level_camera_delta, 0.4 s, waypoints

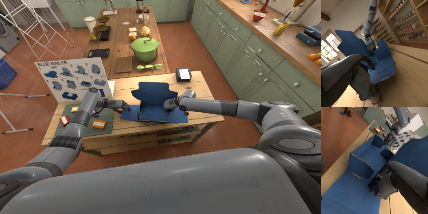R 60 694 389, 2 99 13, -99 0 11, 0, tips 16 36 123, 24 48 124, 6 51 124, -13 53 120. L -254 694 386, 41 91 4, -91 41 -11, 27, tips 17 -16 108, 27 -76 109, 6 -44 75, -13 -41 67. Head -8 59. Camera 1494, 0 85 52, 100 0 0

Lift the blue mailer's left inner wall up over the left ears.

R503511500499500499500t507538479i498479488m500489494r500496499 L502490502500500489499t501499499m500500500r500500500
